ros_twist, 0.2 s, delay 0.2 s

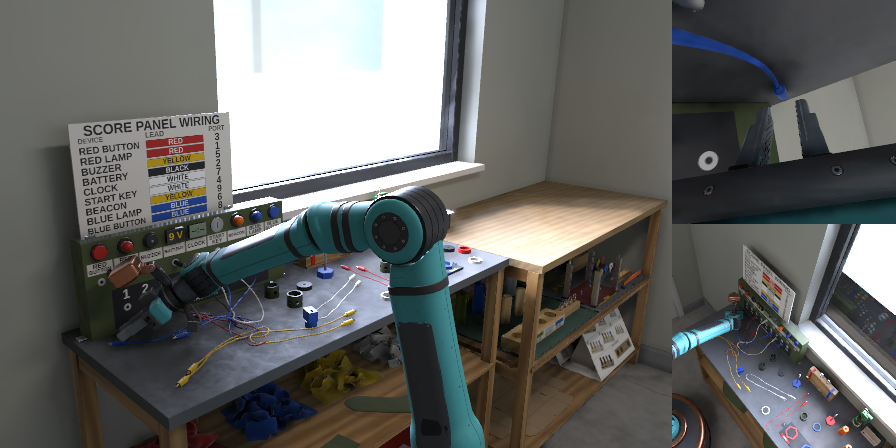R 750 368 884, 37 73 -58, -89 46 0, 25. Camera -524 739 1508, 76 -58 -28, -61 -80 1

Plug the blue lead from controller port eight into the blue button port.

twist: {linear: {x: 0.000, y: -0.001, z: -0.002}, angular: {x: 0.00, y: 0.00, z: 0.00}}
gripper: {position: 0.025}
